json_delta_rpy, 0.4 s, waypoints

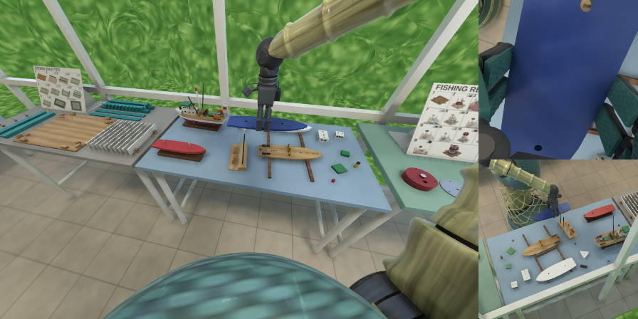R 668 -200 1064, -1 -1 -100, 95 -30 0, 87. Base. Camera 131 -14 1408, 70 -12 -71, -16 -99 0

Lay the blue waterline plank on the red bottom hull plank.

{"arm": {"position": {"x": 57.0, "y": 137.1, "z": -10.6}, "rotation": {"roll": 0.4, "pitch": -0.1, "yaw": -1.4}, "grip": 0.69}}
